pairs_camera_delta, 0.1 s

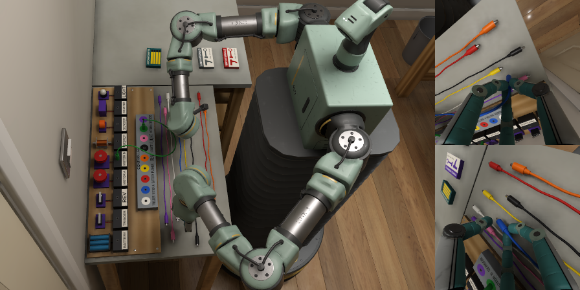R -137 -89 1531, -15 -11 98, 0 99 11, 23, tips 0 -38 146, 9 5 147, -9 5 146. L -91 219 1296, -12 52 85, 10 86 -51, 0, tips 0 12 147, 4 -4 145, -5 -5 146. Base. Camera 1297, 12 -52 -85

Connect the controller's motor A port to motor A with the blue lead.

R: position x=+1 y=+0 z=-2 rotation rx=+10.7 ry=-0.2 rz=+1.7 grip=-1 thumb thumb_x=+0 thumb_y=+0 thumb_z=+0 index index_x=+0 index_y=+0 index_z=+0 middle middle_x=+0 middle_y=+0 middle_z=+0 | L: position x=+0 y=+0 z=+0 grip=-1 thumb thumb_x=+0 thumb_y=-14 thumb_z=-8 index index_x=-13 index_y=+9 index_z=-10 middle middle_x=+14 middle_y=+10 middle_z=-10 | base forward=+0 left=+0 turn_left=+0.0
